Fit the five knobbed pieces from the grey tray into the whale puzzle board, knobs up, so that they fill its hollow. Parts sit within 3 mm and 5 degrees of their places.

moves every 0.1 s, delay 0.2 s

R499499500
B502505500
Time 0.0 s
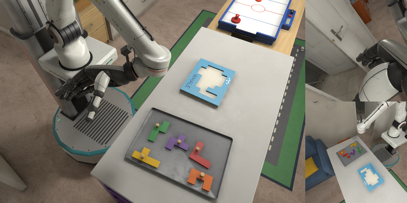C555 R440635344441535427427514567136t521485675i530648677m506649678r482650673l460647646e434562425

B505516500
R501500502 B510531500
B514543500
B516548500
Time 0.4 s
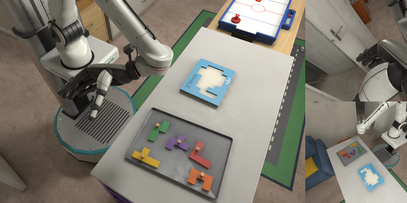C555 R445635348441535427427514567136t521485675i530648677m506649678r482650673l460647646e439562430

R500499501 B516547500
B513539500
B510528500
B504513500
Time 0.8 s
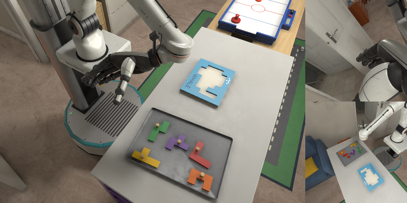C555 R461635360441535427427514567136t521484675i530648677m506649678r482650673l460647646e452562440

hold
hold
hold
hold
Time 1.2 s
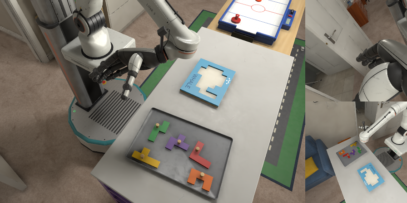C555 R464635364441535427427514567136t521484675i530648677m506649678r482650673l460647646e458562445

hold
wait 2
Ri499500500m500493500r500499500
Ri496500500m500459494r500474501l501492504
Ri493500500m501425465r501432485l504456508
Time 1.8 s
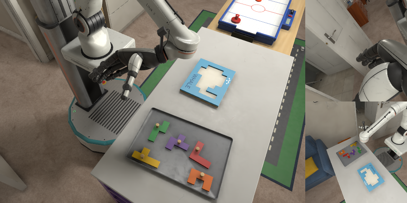C555 R464635364441535427427514567136t521484675i530648677m506649678r482650673l460647646e458562445

Ri493500499m503429440r503413443l509416484
Rm504460439r503442428l509421443
Rm502488464r502479442l506460436
Rl501495462
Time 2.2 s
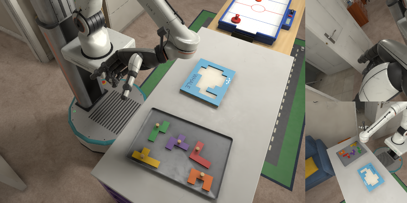C555 R464635364441535427427514567101t521484675i522646677m508568630r484564635l465575643e458562445

Rm500499496l500502486
Rt500502500i500499500r500500497l501500494
R502503502502498500500t500507501i500494500
R507508503505495500500t500512501i500491500
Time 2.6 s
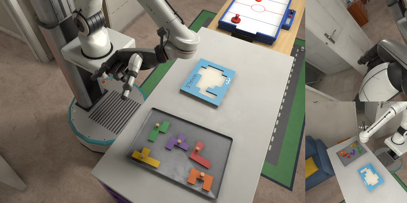C555 R464635364441535427427514567096t522485675i522642678m509562606r485557595l470555587e458562445

R513515505509492500500t500515501i500492499
R519522507513488500500t500513500i500491499
R524528509516485499500t500512500i500489500
R528532510518484498500t500512500i500488500
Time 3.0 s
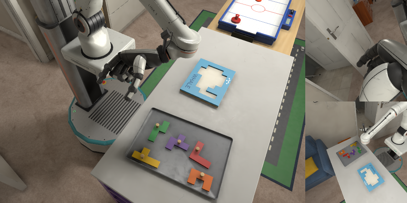C555 R471642365449544426419506559073t522502677i522630678m509562606r485557593l470555585e460562446

R530534510519483497500t500512500i500488500
R530534509519483496500t500511500i500489500
R530534509519484496500t500510500i500488500
R530535509518485495500t500510500i500495500
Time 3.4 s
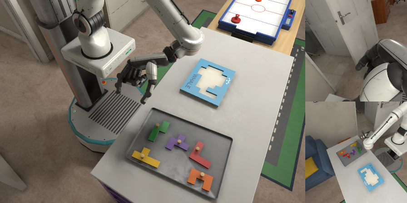C555 R483656369466562430409496540054t522514677i522616678m509562606r485557593l470555585e463563448

R530534508517486494500t500509500i500495500
R530534508517486494500t500501500i500496500
R526529507514488494500t500508499i501486498m500500497r500501497l501501497
R520523506511491494500t499502500i499499500m500499500r500500501l501500500
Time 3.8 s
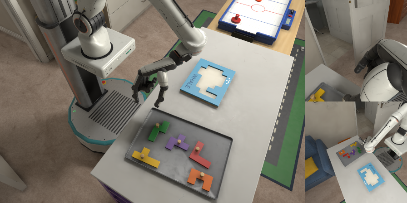C555 R500675374486582445401495516037t522526677i522607678m509562606r485557593l470555585e469566448

R514516504508493495500t500509499i500493499m500500499r500500499l500500499
R509511503506495497500t500498501i499506501m500500502r500500502l500500501
R505506502504497498500
R503503501
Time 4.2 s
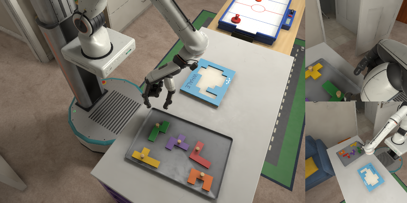C555 R507684376496588453400498506028t521532676i522600677m509561604r486557593l470555584e470567447

R500500500501499499500
R499499500
hold
hold
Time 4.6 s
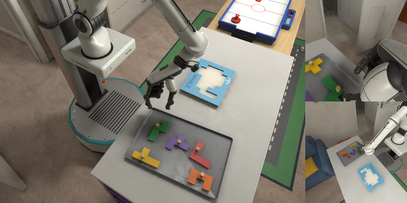C555 R508685377498590456400500504034t522528677i521605678m509562606r486557594l469556585e471567447

hold
hold
R498499500
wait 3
R498509494t500507500i500494500
R497521488
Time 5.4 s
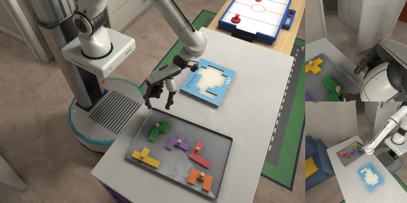C555 R508685377498590456400500504034t522528677i521605678m509562606r486557594l469556585e470567447

R496530483t500507500i500494500
R496531482t500506500i500494500
R496528485t500505500i500494500
R498522488t500505500i500494500
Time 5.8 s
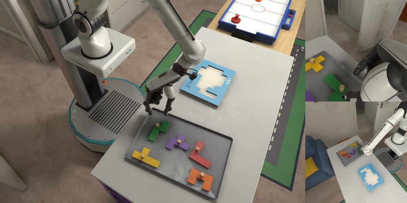C555 R507695371498590456400499504024t522535677i522599678m509562606r486557594l469556585e476573441

R499514492t500506500i500494500
R499509495i500494500
R499504497t499505500i500494500
Rt499506500i500493500
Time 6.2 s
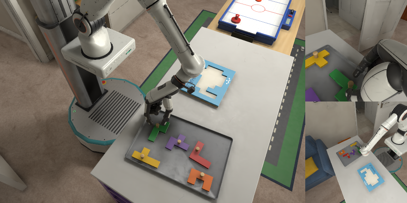C555 R506704367498590456400499504015t522541677i522593679m509562606r486557594l469556585e479576437

R499499500t499506500i500493500
Rt500506499i500493499
Rt500506499i501493499
Rt501503499i501496499
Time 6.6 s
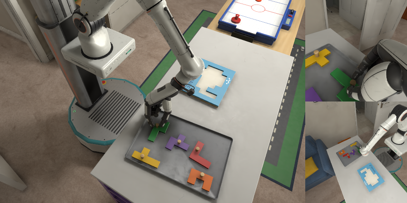C555 R506705366498590456400500504003t521549677i522584679m509562606r486557594l469556585e479577437

Rt501507498i501493498m500500497r500500497l501500498
Rt501509497i501492497m500499495r500500496l501501496
Rr500500496
Ri501492498m500500495r500500496l501501496
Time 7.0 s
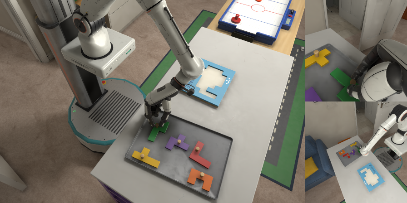C555 R506705366498590456400500504001t521550677i523582678m509562604r486557592l470556583e479577437

Rm500500495r500500496l501501497
Rr500501496l501501497
Rm500500496r500501496l500501497
Rm500500496r500501496l500501497
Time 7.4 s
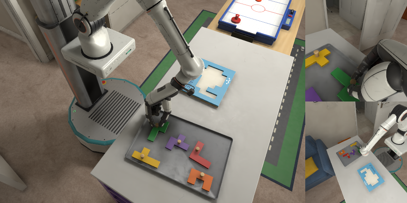C555 R506705366498590456400500504000t521550676i522582679m509562598r486557587l470557579e479577437

R499498500
R499492500m500500496r500501497l500501497
R500485501500499500500
R504477504501493500500m500501497r499502498l500501498
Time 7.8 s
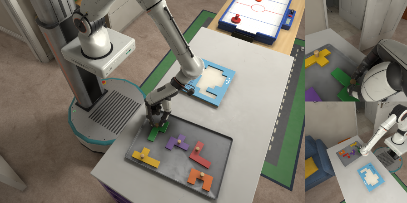C555 R506704366498590456400500504000t521550676i522582679m509562594r486558583l469559575e479577437

R508473508501487500500
R513476512500480500500m500502498r499502498l500500499
R518482515500473500500
R520489516501471499500
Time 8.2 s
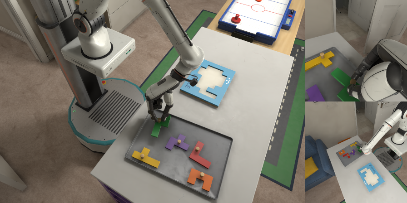C555 R511694369507590458401500484001t521550676i522582679m509563590r485560580l469560573e472569444

R521491517502471499500
R521494517501471499500
R522495517501471498500
R524496518502471498500
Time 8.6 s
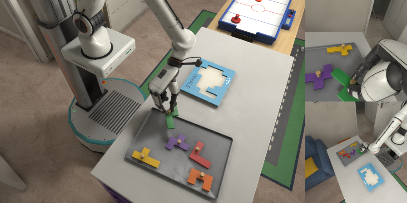C555 R520690375523591465415501448001t521550676i522582679m509564589r485561579l468560572e465563451

R525497518502471498500
R526498518503471497500
R527498518503471497500
R528498518503471497500
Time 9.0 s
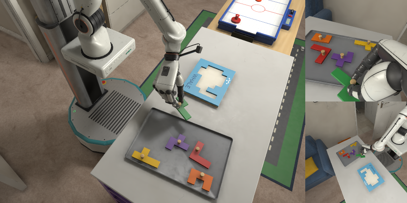C555 R532689384538591481446505416001t521550676i522582679m509564589r485561579l468560572e457559456

R529498518503471496500
R530497519502470496500
R531497519502470497500
R532498519502471497500
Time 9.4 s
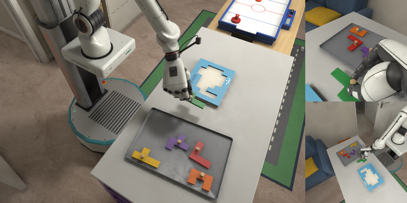C555 R546689393545589503487510401001t521550676i522582679m509564589r485561579l468560572e452557457

R532497518502472497500
R531497518502471497500
R532496518501471496500
R530496516501473496500
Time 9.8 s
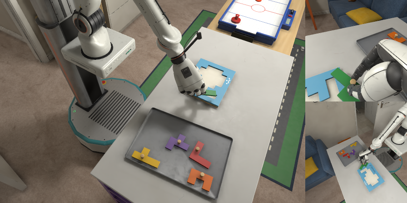C555 R560689403541588525532512406001t521550676i522582679m509564589r485561579l468560572e454558455

R528495514500475496500
R525497514500476497500
R526499514500476496500
R525501514500476496500
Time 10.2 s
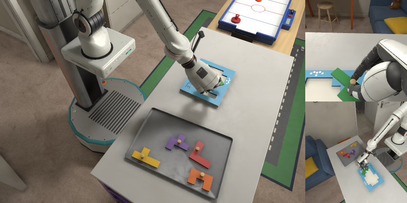C555 R573688413529586542571510430001t521550676i522582679m509564589r485561579l468560572e463563447

R525502514499476496500
R525504514499476496500
R523507514499478496500
R519512511498482496500
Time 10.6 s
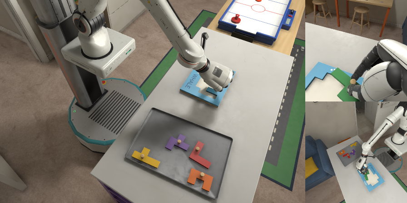C555 R583689420517586548590506457001t521550676i522582679m509564589r485561579l468560572e470568443

R514515507498487497500
R507514503499493499500t500507498i501491497
R503511500499497500500
R500507499t501507499i501494498
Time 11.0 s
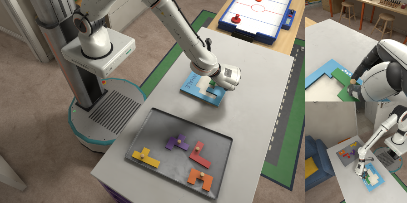C555 R589695424507587548598502481001t521550676i522582679m509564589r485561579l468560572e480577438

R500504500r500501500
R500501500500500500500t501503499
Rt501495501i500501502m499498516r500496515l502496512
hold
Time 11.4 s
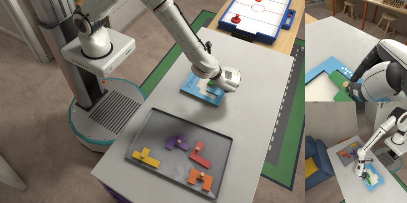C555 R590698424506588548599502483000t521556676i524575676m509564589r485561579l468560572e482580437

Ri500499501r500498511
R499499500t501502500m500500503
Rt501507499i501495498m500500498r500501498l500500499
Rt501509498i501494497m500500497r500500497l501500497
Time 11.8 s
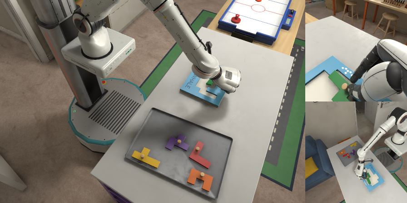C555 R590698424506588548599503484000t521551676i524575678m508562605r486557594l470555584e483580436

R499499499t501503499i500500499m500500497r500500497
Rt501488501i498516502m501500500r500499500l501500500
R499499498t501475501i498528501m500500503r500500503l500500502
R499498496t500474501i498524501
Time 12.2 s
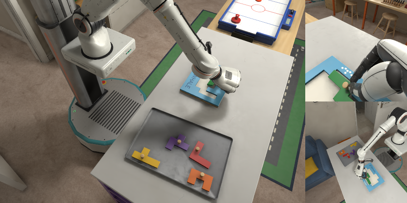C555 R590698424506588548599503483000t521555676i524574677m509562602r486557591l470556581e483580436

R498497495i499518500l500500502
R497497494501502500500i499508500
R496497492502505499500
R493496490503508498500
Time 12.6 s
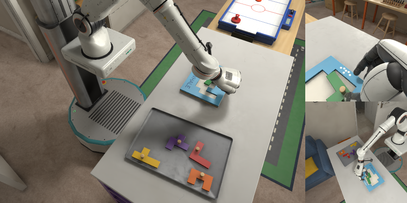C555 R590698422506588548599503483033t521529677i522603678m509562605r486557594l470555584e482580436

R490493490504511497500
R487491490505514497500
R484490489505514497500
R482490490505513498500
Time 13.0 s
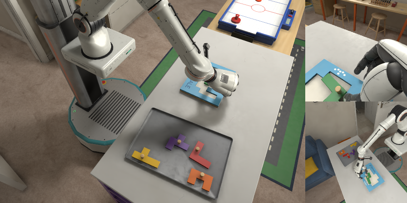C555 R587696418516585551595501469035t521527677i521605678m509562605r486557594l470555584e479578435

R484491493504510498500
R488493495502507499500
R492495498501503500500
R496497499501501500500
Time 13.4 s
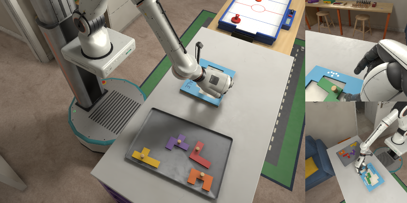C555 R581691414529581552588500452035t521527677i521605678m509562605r486557594l470555584e472572437

hold
R499499500
hold
hold
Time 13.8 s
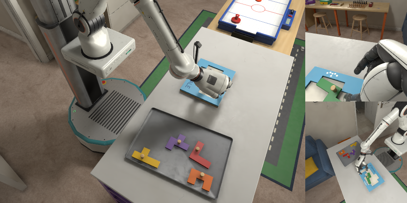C555 R580691414530580552587500450035t521527677i521605678m509562605r486557594l470555584e470571437

R500504509497500498500t501506500i500495500
R502509519495500497500i500494500
R504514525494500497500t500506500i500494500
R506514525495500498500t500505500i500494500
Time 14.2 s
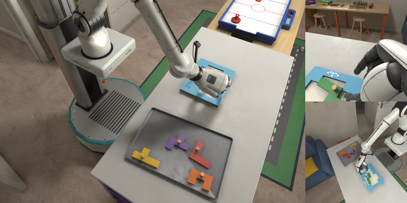C555 R580692416531581550587497451031t521530677i522603678m509562605r486557594l470555584e470570438

R506514522497500499500t500504500i500494500
R506510517498500499500t500504500i500494500
R504507511t500505500i500494500
R503504506t500505500i500494500
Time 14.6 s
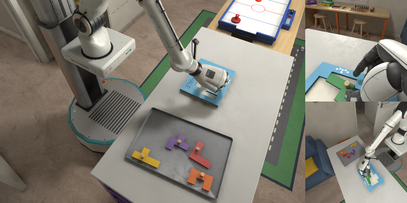C555 R584699426533583544587492451020t522537677i522595679m509562605r486557594l470555584e475571443

R501501503t500505500i500493500
R500499502t500505500i500493500
Rt499505500i500493500
Rt499505500i500493500
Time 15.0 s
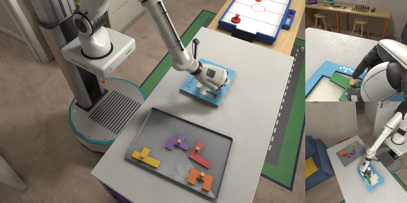C555 R585700428533583544587492451012t522542677i522588679m509562605r486557594l470555584e476572443

Rt500505500i501493500
Rt500505500i501492500
Rt500502499i501495498
Rt500506498i501492497m500500498r500500498l500500498
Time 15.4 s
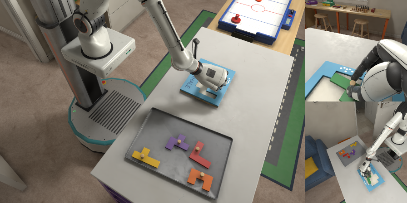C555 R585700428533583544587492451003t521547677i523581680m509562605r486557594l470555584e476572443

Rt501509497i501491496m500500495r500500496l501500496
Ri501492497r500500496l501501496
Rm500500495r500500496l501501496
Rt501508498m500500496r500500496l501501496
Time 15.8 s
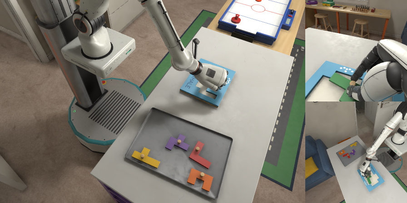C555 R585700428533583544587492451002t521547677i523580679m509562602r486557591l470555582e476572443

Rm500500496r500501496
Rm500500496r500501496l500501497
Rm500500496r500501496l500501497
R499497500501500500500m500500496r500501496l500501497
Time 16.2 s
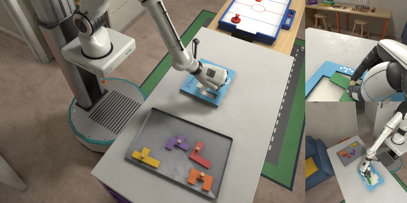C555 R585700428533583544587492451002t521547677i523580679m509562597r486557586l470557577e476572443

R500495499502500501500m500500496r500501496l500501497
R502493498503499503500m500501496
R504493496505498505500r499502498l500501498
R507494494505495504500
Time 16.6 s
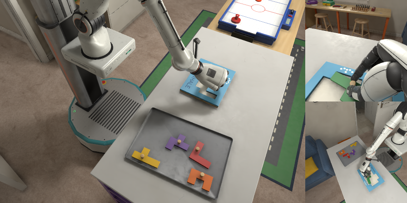C555 R585699428532583546587494451003t521547677i523579678m509563592r486559581l469558573e476572443

R509496493504492503500
R509498493502491503500
R508499494501492501500
R505500496501495500500
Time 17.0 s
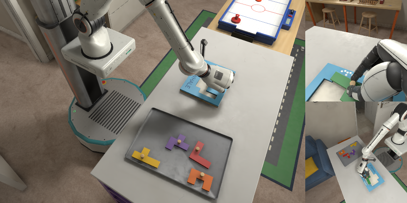C555 R588697426522581554591502459003t521547677i523579678m509564590r486560580l469559572e478575440

R503501498501497500500
R501500499
hold
hold
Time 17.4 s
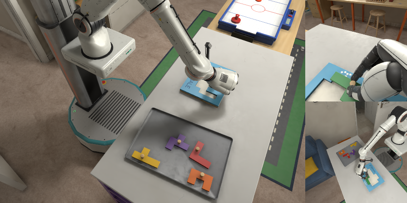C555 R590698425517581557594504466003t521547677i523579678m509564590r486560580l469559572e481579436

hold
R500499500501499502500
R501501499505498506500
R500503498505498506500
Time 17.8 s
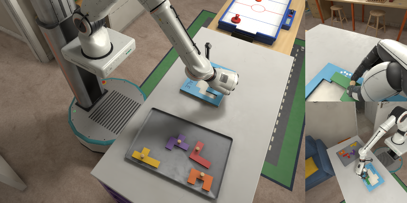C555 R590698425517581557594504466003t521547677i523579678m509564590r486560580l469559572e481579436

R499504498503499504500
R499503500
R499503500
R499504500
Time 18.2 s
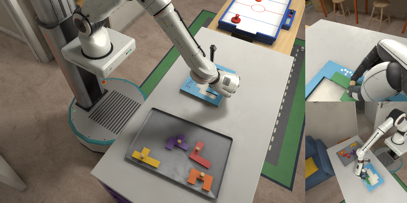C555 R590700424509578562594513469003t521547677i523579678m509564590r486560580l469559572e484583434

R500504500
R500503499
R500502499
Rt502509498i501493498m500500499r500501499
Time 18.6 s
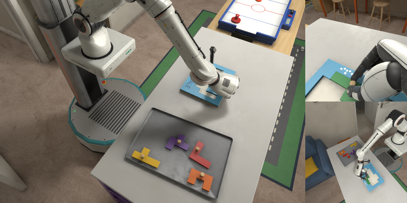C555 R591702424509578562594513469003t521547677i523579678m509564590r486560580l469559572e484584433

hold
R499500500
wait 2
R499499500t501504499i501497499
R499498500t499500500i500499500
R500497500t500499500i500501500
R500497501t500498500i500501500
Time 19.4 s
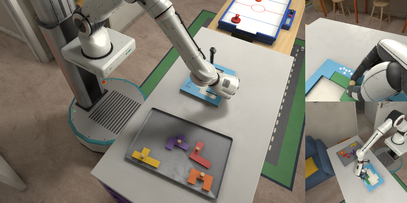C555 R591702424509578562594513469004t522547677i523580679m509564589r486561579l469559572e485584433

R499497501t500498500i499502500
R499496500t500498500i499503500
R499494499t500493499i498511499m500499506r500500504l501498505
R499491499500500499500t500489500i499516500r500498505l500498504
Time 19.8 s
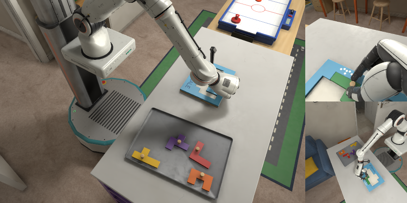C555 R591701424510578562594513469007t521544677i523581679m509564589r486561579l469559572e485584433

R498485498t500485500i499519500m500499511r500497510l501497508
R495480494501502500500t500487500i500515500l500499505
R489481481501505500500t500494500m500502505r500500505
R483485467501507500500m500500503r500500503l501500502
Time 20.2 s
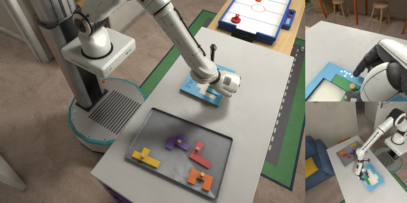C555 R591696423511578562594512469029t521531677i522600678m509562599r486558587l469556579e483582434

R479490457502509500500m500500503r500500503l501500502
R477494454502509500500m500498504l501500502
R476498453501509501500m500499502r500499502l500500503
R477499454500509501500
